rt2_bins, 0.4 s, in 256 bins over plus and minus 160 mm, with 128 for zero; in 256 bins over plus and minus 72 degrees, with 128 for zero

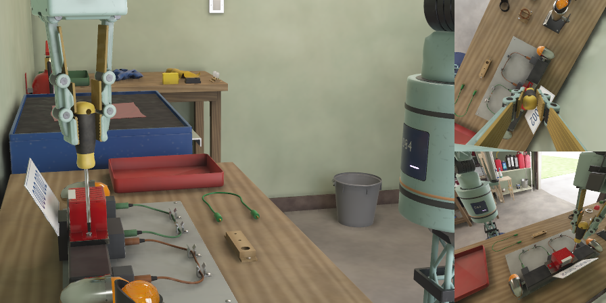R 903 411 237, 0 1 -100, 94 35 0, 32. Camera 909 1420 434, -21 -95 -23, -98 22 0

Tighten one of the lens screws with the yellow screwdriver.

0 128 127 128 128 127 189 255
